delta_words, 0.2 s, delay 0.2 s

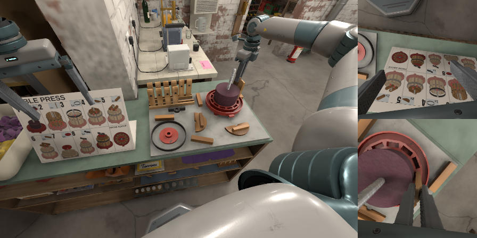R 338 439 671, 0 100 0, 77 0 64, 11. L -334 275 277, 0 100 0, -90 0 -44, 128. Base. Camera 609, 0 76 64, 100 0 0

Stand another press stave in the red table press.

R down 6 near 1 tipaway 0 close 11 L right 0 B500500500
